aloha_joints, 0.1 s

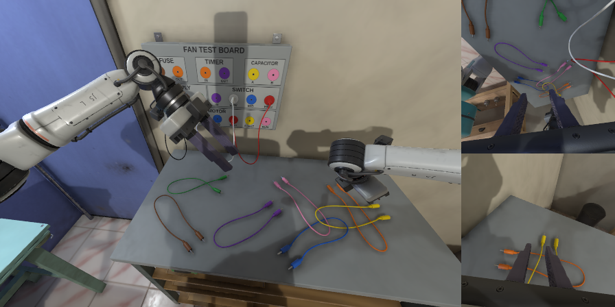R joints 95 52 -111 111 -124 103 136, 471 -412 84, 19 -65 -73, -97 -24 -4, 32. L joints 81 30 -65 86 -67 82 127, 473 2 223, -17 -65 -74, 95 -30 5, 49. Torso joints 306. Base. Head 0 40. Camera 155 0 505, 77 0 -64, 0 -100 0
[1.421, 0.527, -1.137, 1.493, -1.173, 1.433, 2.217, 0.38, 1.658, 0.916, -1.934, 1.929, -2.170, 1.795, 2.375, 0.25, 0.306, 0.000, 0.000, 0.000, 0.000, 0.698]

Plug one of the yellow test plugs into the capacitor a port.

[1.396, 0.531, -1.129, 1.505, -1.149, 1.402, 2.262, 0.38, 1.623, 0.911, -1.951, 1.870, -2.174, 1.810, 2.392, 0.25, 0.306, 0.000, 0.000, 0.000, 0.000, 0.698]
